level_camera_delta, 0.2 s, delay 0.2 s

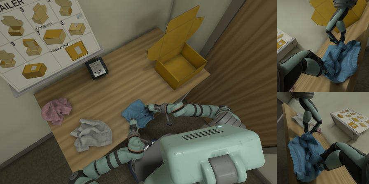R 82 855 269, -35 93 10, -89 -36 26, 0, tips 11 31 105, 18 41 105, 3 42 105. L -3 851 195, -7 93 37, 16 38 -91, 0, tips 13 -35 104, 19 -44 106, 3 -38 105. Base. Camera 897, 3 91 42, 100 -3 0

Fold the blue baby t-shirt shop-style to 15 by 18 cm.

R507499494499499497527t502487500i499520499m501519499 L503499490496500499529t500518500i499482499m502476499 B500500500
